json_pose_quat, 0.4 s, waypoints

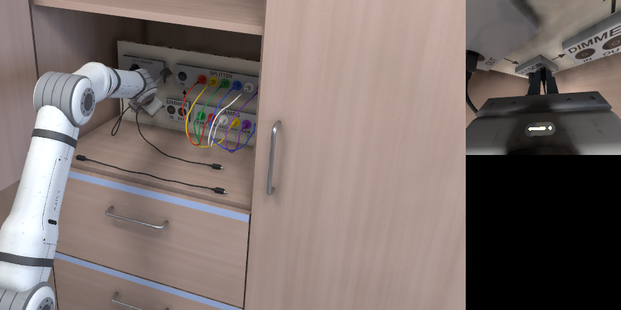R 815 154 78, 75 38 -55, -1 -82 -57, 11. Base. Camera -530 -619 655, 85 31 -43, 36 -93 5
{"arm": {"position": [0.815, 0.154, 0.078], "rotation": [0.273, -0.871, 0.128, -0.389], "gripper": 0.011}, "base": [0.000, 0.000, 0.000]}

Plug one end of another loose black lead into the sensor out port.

{"arm": {"position": [0.815, 0.153, 0.079], "gripper": 0.026}}
